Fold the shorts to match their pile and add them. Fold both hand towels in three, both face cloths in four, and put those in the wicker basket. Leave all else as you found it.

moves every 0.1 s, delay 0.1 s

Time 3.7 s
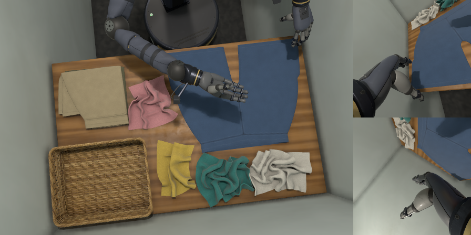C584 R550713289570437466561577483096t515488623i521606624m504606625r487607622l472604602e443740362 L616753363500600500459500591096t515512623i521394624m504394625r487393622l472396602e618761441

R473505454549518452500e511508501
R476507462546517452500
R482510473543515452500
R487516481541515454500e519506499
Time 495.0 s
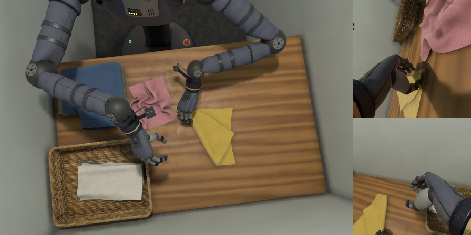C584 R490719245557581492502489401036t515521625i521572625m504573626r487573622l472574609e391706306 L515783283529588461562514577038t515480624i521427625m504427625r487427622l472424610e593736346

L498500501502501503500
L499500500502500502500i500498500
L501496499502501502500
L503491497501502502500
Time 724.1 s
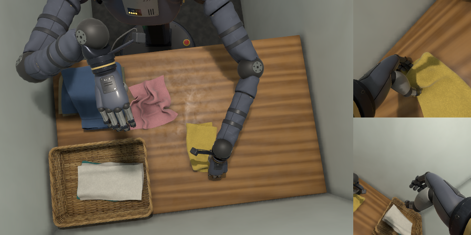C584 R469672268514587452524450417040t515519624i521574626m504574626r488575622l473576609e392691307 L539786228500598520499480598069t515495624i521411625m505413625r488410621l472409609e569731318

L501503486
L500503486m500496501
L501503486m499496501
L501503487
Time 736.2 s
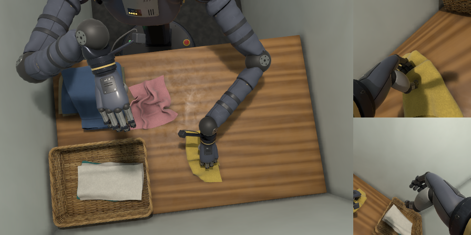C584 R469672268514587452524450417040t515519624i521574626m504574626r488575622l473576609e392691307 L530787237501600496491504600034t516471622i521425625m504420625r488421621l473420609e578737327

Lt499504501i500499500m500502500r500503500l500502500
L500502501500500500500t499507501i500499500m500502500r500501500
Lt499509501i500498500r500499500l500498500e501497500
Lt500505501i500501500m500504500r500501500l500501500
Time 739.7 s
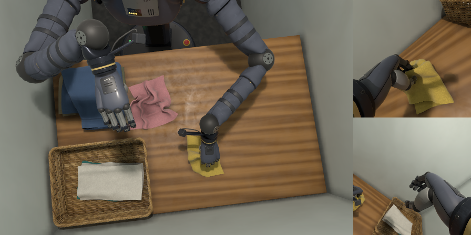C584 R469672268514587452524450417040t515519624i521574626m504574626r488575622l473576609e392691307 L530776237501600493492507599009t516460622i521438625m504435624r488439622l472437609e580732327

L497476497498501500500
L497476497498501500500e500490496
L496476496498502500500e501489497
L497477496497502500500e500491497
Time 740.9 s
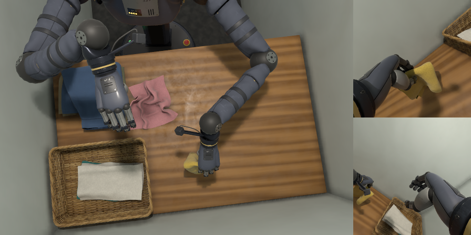C584 R469672268514587452524450417040t515519624i521574626m504574626r488575622l473576609e392691307 L525749230500598480500520598009t516460622i521438625m504435624r488439622l472438609e579723323

hold
hold
hold
hold
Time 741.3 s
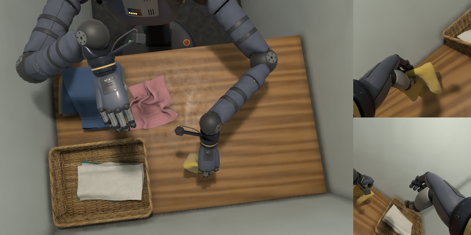C584 R469672268514587452524450417040t515519624i521574626m504574626r488575622l473576609e392691307 L525748230500598479500521598009t516460622i521437625m504435624r488439622l472438609e579723322

hold
hold
hold
hold
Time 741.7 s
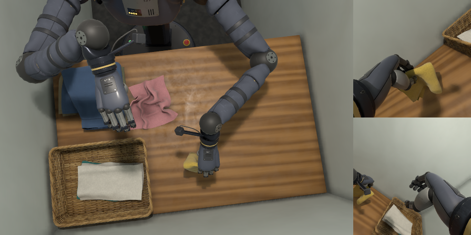C584 R469672268514587452524450417040t515519624i521574626m504574626r488575622l473576609e392691307 L525748230500598479500521598009t516460622i521437625m504435624r488439622l472438609e579723322

hold
hold
hold
hold
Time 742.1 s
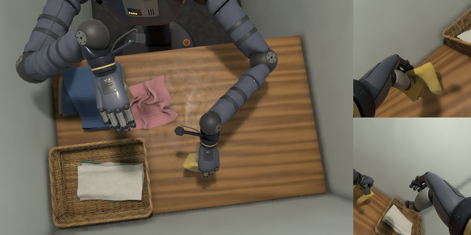C584 R469672268514587452524450417040t515519624i521574626m504574626r488575622l473576609e392691307 L525748230500598479500521598009t516460622i521437625m504435624r488439622l472438609e579723322

hold
hold
hold
hold
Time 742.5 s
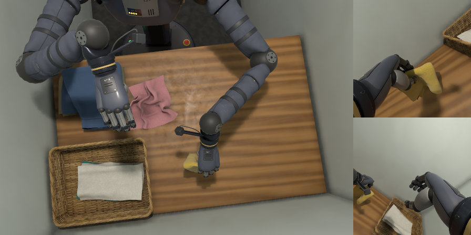C584 R469672268514587452524450417040t515519624i521574626m504574626r488575622l473576609e392691307 L525748230500598479500521598009t516460622i521437625m504435624r488439622l472438609e579723322

hold
hold
hold
R500499501 L500499500
R502493502499499500500 L499495501
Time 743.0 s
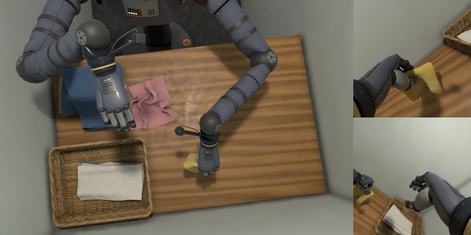C584 R469672268514587452524450417040t515519624i521574626m504574626r488575622l473576609e392691307 L525748230500598479500521598009t516460622i521437625m504435624r488439622l472438609e579723322

R504485504498499499500 L499490503500499500500
R506475506497498499500 L498484505501498500500
R508468507496497499500 L498480505501498500500
R509466508495497498500 L498478505501498500500
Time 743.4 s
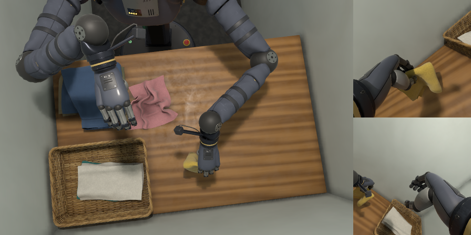C584 R471666269515585450525448418040t515519624i521574626m504574626r488575622l473576609e394688307 L524745231500598480498520598009t516460622i521437625m504435624r488439622l472438609e579722322

R509466508495497498500 L498478506501497500500
R509465508495497498500e503472509 L497478506502497500500
R509466508496497499500e500470512 L497478505
R506472507497498499500e502478509 L498482505501499499500
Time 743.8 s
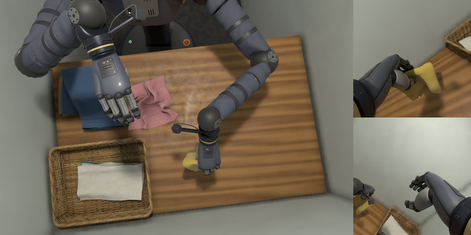C584 R475651272520581445527442423040t515519624i521574626m504574626r488575622l473576609e398678310 L524735233501598481494519598009t516460622i521438625m504435624r488439622l472438609e577718320

R505481505497499499500e501485507 L499487504501499499500
R503490501498499499500e498492504
R500497500 L500498500
hold
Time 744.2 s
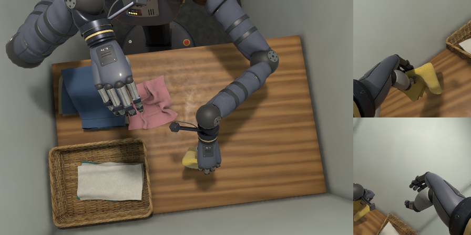C584 R477642274522579443528439426040t515519624i521574626m504574626r488575622l473576609e398671313 L523730235502598483493517598009t516460622i521438625m504435624r488439622l472438609e576715319

hold
hold
L500500500
hold
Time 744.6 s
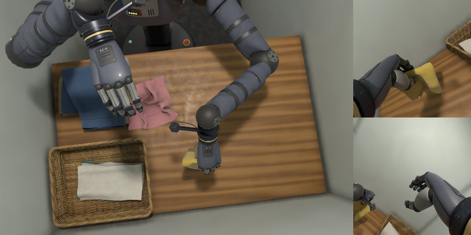C584 R477642274522579443528439426040t515519624i521574626m504574626r488575622l473576609e398671313 L523730235502599483493517598009t516460622i521438625m504435624r488439622l472438609e576715319

hold
hold
hold
hold
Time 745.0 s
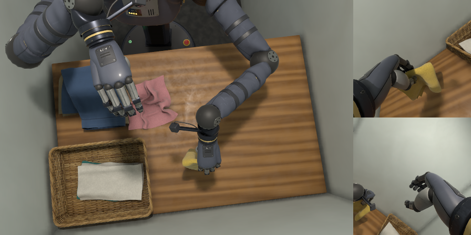C584 R477642274522579443528439426040t515519624i521574626m504574626r488575622l473576609e398671313 L523730235502599483493517598009t516460622i521438625m504435624r488439622l472438609e576715319

B500500495
B500500481
R498500501 B500500463
L496499500 B500500448
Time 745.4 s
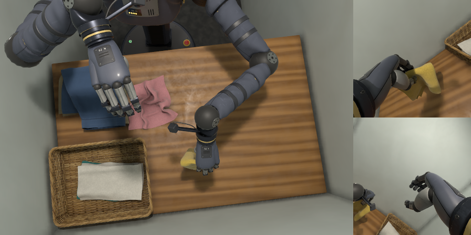C584 R475642274521579442527439426040t515519624i521574626m504574626r488575622l473576609e396671314 L520730234501598483495517598009t516460622i521438625m504435624r488439622l472438609e575715317

B500500442
R497499500 B500500446
B500500458
B500500476
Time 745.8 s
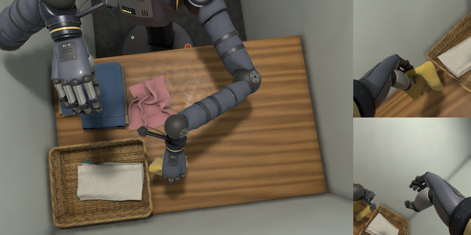C584 R453642275512579440514439422040t515519624i521574626m504574626r488575622l473576609e383671327 L491730228499599483511517598009t517460622i521438625m504435624r488439622l472438609e559715301

R504500500 L503500500
R504500500 L503500500
L502500500500500501500
hold
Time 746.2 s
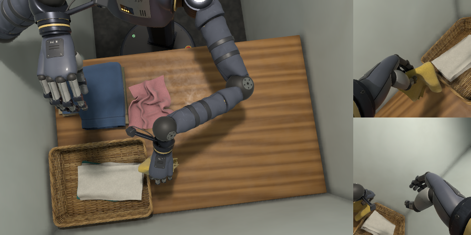C584 R449642276509579439511439422040t515519624i521574626m504574626r488575622l473576609e380671331 L484730227498599483515517597009t517460622i521438625m504435624r488439622l472438609e555715297

hold
hold
hold
L501500500
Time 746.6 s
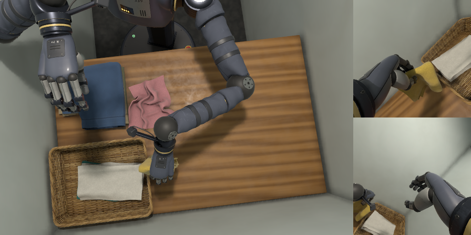C584 R449642276509579439511439422040t515519624i521574626m504574626r488575622l473576609e380671331 L485730227497598483515517597009t517460622i521438625m504435624r488439622l472438609e556715297

hold
hold
hold
hold
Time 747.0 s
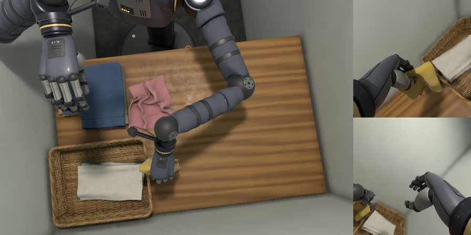C584 R449642276509579439511439422040t515519624i521574626m504574626r488575622l473576609e380671331 L485730227497598483515517597009t517460622i521438625m504435624r488439622l472438609e556715298

hold
hold
hold
hold
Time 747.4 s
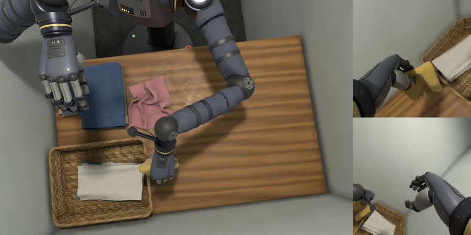C584 R449642276509579439511439422040t515519624i521574626m504574626r488575622l473576609e380671331 L485730227497598483515517597009t517460622i521438625m504435624r488439622l472438609e556715298

hold
hold
hold
hold
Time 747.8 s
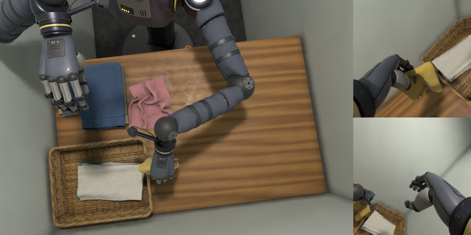C584 R449642276509579439511439422040t515519624i521574626m504574626r488575622l473576609e380671331 L485730227497598483515517597009t517460622i521438625m504435624r488439622l472438609e556715298

hold
hold
hold
hold
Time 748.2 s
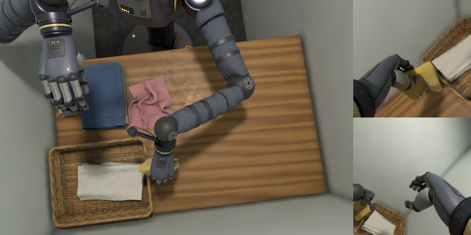C584 R449642276509579439511439422040t515519624i521574626m504574626r488575622l473576609e380671331 L485730227497598483515517597009t517460622i521438625m504435624r488439622l472438609e556715298

hold
hold
hold
hold
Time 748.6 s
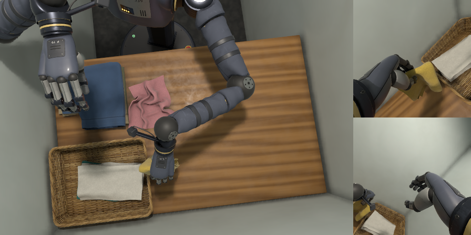C584 R449642276509579439511439422040t515519624i521574626m504574626r488575622l473576609e380671331 L485730227497598483515517597009t517460622i521438625m504435624r488439622l472438609e556715298

L492500502
L483500505501499500500
L473499508502498500500
L466499509502497499500
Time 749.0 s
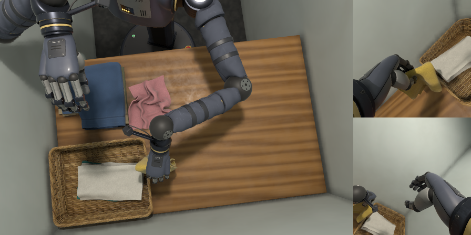C584 R449642276509579439511439422040t515519624i521574626m504574626r488575622l473576609e380671331 L480730228497599484514516598009t517460622i521438625m504435624r488439622l472438609e553715296

L462500509502497499500
L462500509503497500500
L463500509503497500500r500501500
L464502507503496500500m500503500e466493493
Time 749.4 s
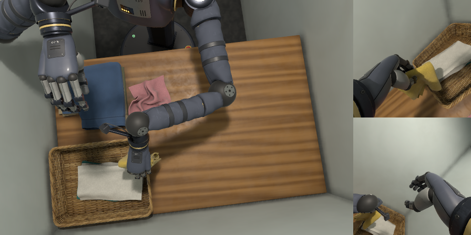C584 R449642276509579439511439422040t515519624i521574626m504574626r488575622l473576609e380671331 L464730233499599488510512599009t517460622i521438625m504435624r488439622l472438609e540714292

L467507506503498500500t500491497
L471512504503499500500
L476520503502500500500i500508498
L479524502502500500500t500490497r500501500l500501500
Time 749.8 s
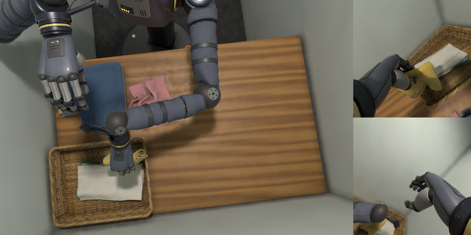C584 R449642276509579439511439422040t515519624i521574626m504574626r488575622l473576609e380671331 L451734235499600492506508599009t517460622i521438625m504436625r488440622l472438609e527713290

L485526500502500500500i500509498m501503499
L491527498502500500500
L496527496t500489496r500502500l500501500
L499526494501500500500i500509497m500504499l500501500
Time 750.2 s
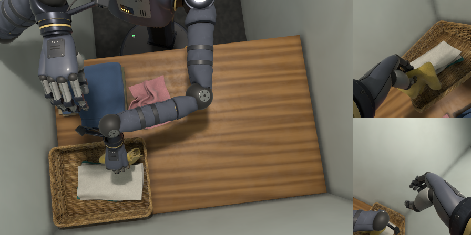C584 R449642276509579439511439422040t515519624i521574626m504574626r488575622l473576609e380671331 L445745235500600495506505600008t517460623i521438625m504436625r488441622l472439609e521718290

L500523490
L500519487501501500500
L500512485i499509497l500501500e496500500
L499508483500500500500
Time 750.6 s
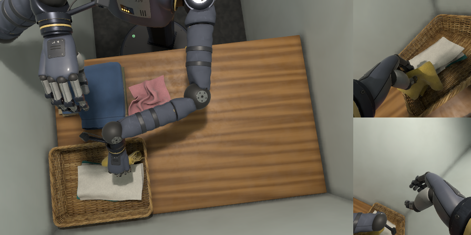C584 R449642276509579439511439422040t515519624i521574626m504574626r488575622l473576609e380671331 L445755230500600497507503600008t517460623i521439625m504437625r488442622l472440609e519722291

L499506482
L499506482
L499505482498500500500t500488496
L499505482
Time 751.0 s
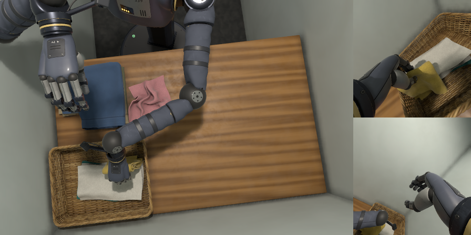C584 R449642276509579439511439422040t515519624i521574626m504574626r488575622l473576609e380671331 L444757222500600497507503600008t517460623i521439625m504437625r488442622l472441609e515722291

L498506482497500500500
L499506482497500501500i500510497
L499506482497500501500r500501499
L499506483496500500500
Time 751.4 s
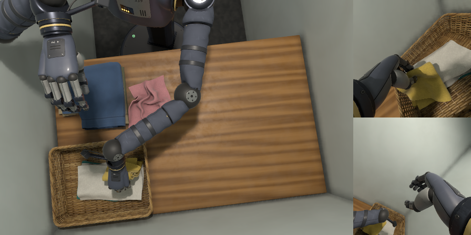C584 R449642276509579439511439422040t515519624i521574626m504574626r488575622l473576609e380671331 L444760214499600494507506600008t517460623i521438626m504437625r488442622l472441609e511722291

L499504486m500504499
L500503490498500500500r500501500
L500501495
Ll500501500
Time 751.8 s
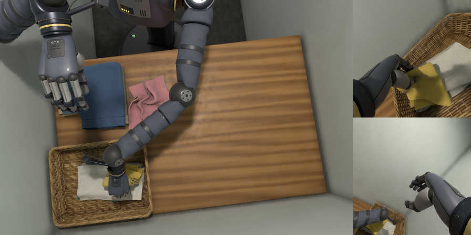C584 R449642276509579439511439422040t515519624i521574626m504574626r488575622l473576609e380671331 L443762209500600490507510599007t517460623i521438626m504437625r487442622l472441609e506721292

Lt500488495
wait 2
L499501498499500500500i499511497
L499503496498499500500
L499506494498499500500
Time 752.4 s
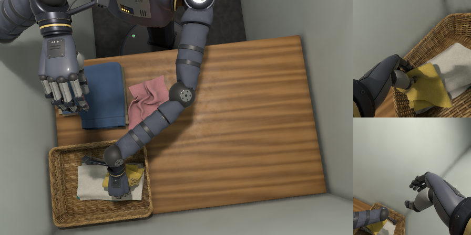C584 R449642276509579439511439422040t515519624i521574626m504574626r488575622l473576609e380671331 L443762208499599489507511599007t517460623i521438626m504437625r487443622l472442609e506722292

L499508492497499500500
L498509492497499500500
L498510493497500501500
L499510493497500501500
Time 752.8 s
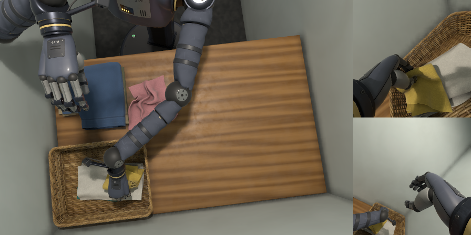C584 R449642276509579439511439422040t515519624i521574626m504574626r488575622l473576609e380671331 L442766205499599485505515599007t517460623i521438626m504437625r487443622l472442609e503722293

L499510493497499500500
L499510494497499500500
L499511494497500500500
L499509495
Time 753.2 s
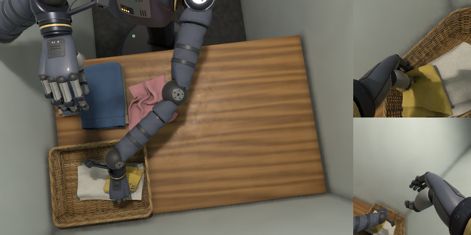C584 R449642276509579439511439422040t515519624i521574626m504574626r488575622l473576609e380671331 L442771201499598481505519598007t517460623i521438626m504437625r487443622l472442609e500724294

L499507497498500500500
hold
hold
hold
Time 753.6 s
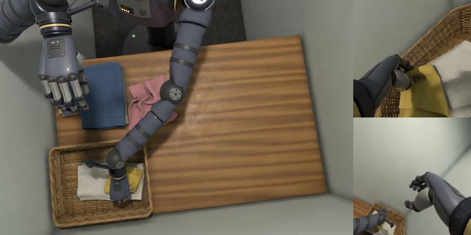C584 R449642276509579439511439422040t515519624i521574626m504574626r488575622l473576609e380671331 L442773200499598479505521598007t517460623i521438626m504437625r487443622l472442609e498725294

hold
L500500499t500490496i500510496l500499500
L500500499499500500500t499498499i500505498m500502499r500497500l500496500
L500499498t498509501i500498499m500498500r500492500l500492500
L500500498498500500500t498511502i500497500l500492500
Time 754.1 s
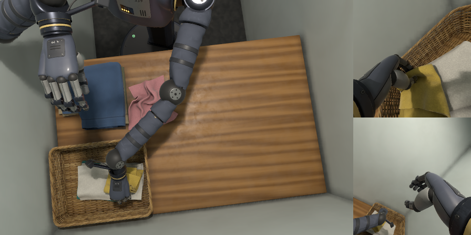C584 R449642276509579439511439422040t515519624i521574626m504574626r488575622l473576609e380671331 L442773200499598478505522598008t517461623i521438626m504437625r487441622l472439609e498725295

L499499498t498516502i500492500m500493500r500491500l500490500
L500500498499500500500t499511501i500495500m500497500r500496500l500496500
L500499498498500500500t500510500i500493500m500494500r500493500l500493500
L500500498t500502500i500498500m500498500r500497500l500498500
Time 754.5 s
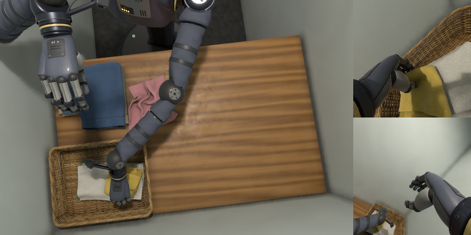C584 R449642276509579439511439422040t515519624i521574626m504574626r488575622l473576609e380671331 L442773199499597476505524597030t515476625i521432625m504432625r487432622l472430609e497725295

L500500498499500500500t500504500i500495500m500494500r500493500l501493500
L499499498499500501500t500502500i500497500m500497500r500497500l501496500
L499499499498500501500t500505500i500494500m500494500r500494500l500493500
L500500499498500500500t500502500i500497500m500497500r500498500l500498500
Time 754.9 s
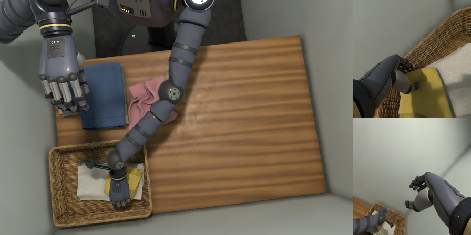C584 R449642276509579439511439422040t515519624i521574626m504574626r488575622l473576609e380671331 L442773198498597474505526597038t515480624i521427625m504427625r487426622l473424609e497725295

L500500498t500505500i500495500m500495500r500495500l500495500
L500500498498500500500
L499499498m500497500
L500500498499500500500
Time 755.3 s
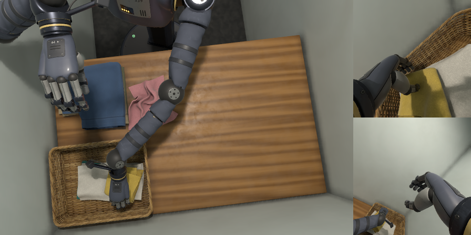C584 R449642276509579439511439422040t515519624i521574626m504574626r488575622l473576609e380671331 L442773197499596472505528596048t514484624i521422626m504422626r487421622l473419609e497726295

hold
hold
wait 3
L500496500499500500500
L500491500
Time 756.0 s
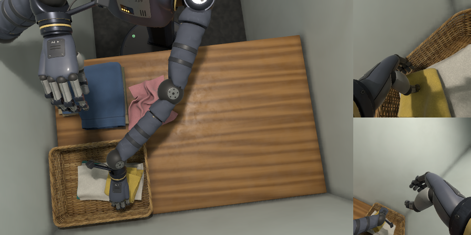C584 R449642276509579439511439422040t515519624i521574626m504574626r488575622l473576609e380671331 L441772196499596471505529596050t514485624i521421625m504421626r487421622l473418609e496726295

L501485501499500500500
L500481502499500500500
L500480501498500500500e508491495
L500480501
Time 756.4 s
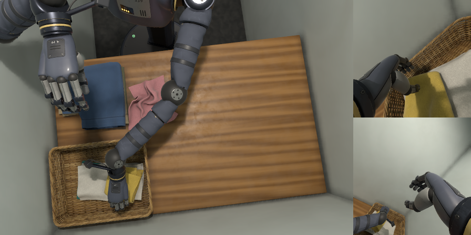C584 R449642276509579439511439422040t515519624i521574626m504574626r488575622l473576609e380671331 L442766197499595469505531595050t514485624i521421625m504421626r487421622l473418609e499724294

L500484501499500500500
L500489500
L500494500
hold
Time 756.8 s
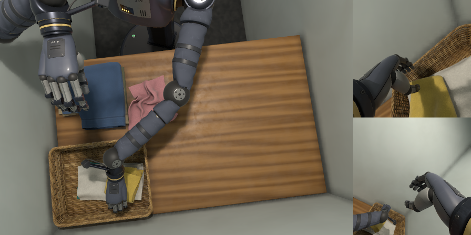C584 R449642276509579439511439422040t515519624i521574626m504574626r488575622l473576609e380671331 L442760197499595468505532595050t514485624i521421625m504421626r487421622l473418609e501721293

hold
hold
L500491502t501502500i500498500m500499500r500498500l500499500
L502481505t501504500i500496500m500497500r500496500l500497500
L509471511500501500500m500496500l500496500
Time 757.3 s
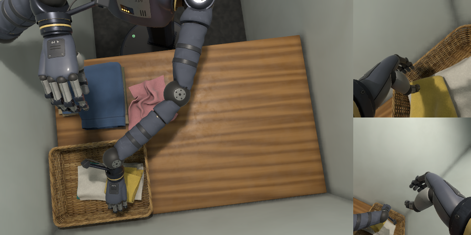C584 R449642276509579439511439422040t515519624i521574626m504574626r488575622l473576609e380671331 L442758197499595468505532595050t515485624i521421625m504420626r487420622l473418609e502721292

L516468516501502500500t500503500i500497500r500497500
L523470521502502500500t500504500i500496500m500496500r500496500l500498500e540491494
L527476524503502500500l500497500e544492497
L531483525503502500500t500504500i500496500m500496500r500496500l500496500
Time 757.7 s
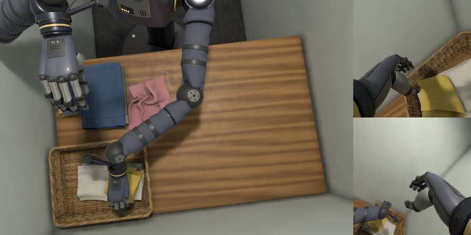C584 R449642276509579439511439422040t515519624i521574626m504574626r488575622l473576609e380671331 L447746203498595469507531595058t515490625i521416626m504416626r487416622l472414609e515718290

L533487525503502500500t500504500i500497500m500497500r500497500l500497499
L535490525503502500500i500497500m500497500r500497500l500498499
L536492525503502499500t500504500i500497500m500496500r500496500l500497499
L537494524503502499500
